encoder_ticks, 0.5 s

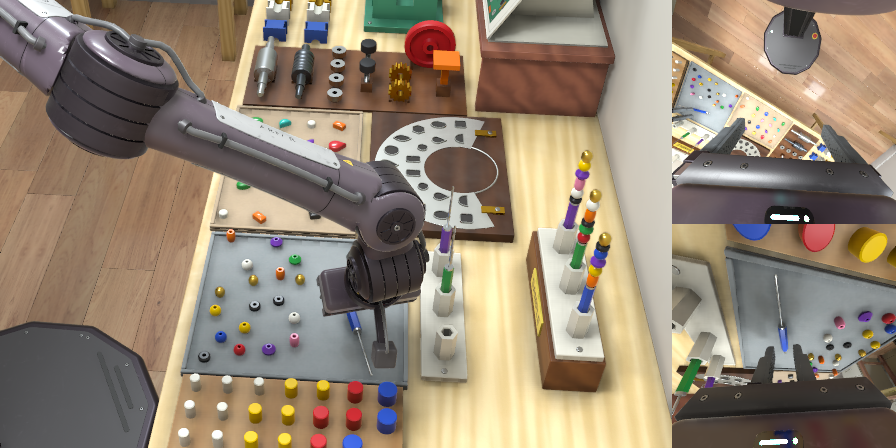R joints 68 67 -103 55 -54 43 6, 453 -487 46, 11 51 -85, -98 21 0, 26. L joints 155 7 -109 116 -46 53 -150, 304 -52 413, 0 0 -100, 0 100 0, 110. Torso joints 856. Base. Camera 85 -1170 922, 32 65 -69, 90 -43 2
2826,2811,870,2673,1434,2533,2112,26,3815,2128,811,3366,1525,2650,339,110,856,0,0,2048

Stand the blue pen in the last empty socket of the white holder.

2800,2789,871,2642,1456,2546,2113,26,3814,2127,810,3365,1525,2650,338,110,856,0,0,2048
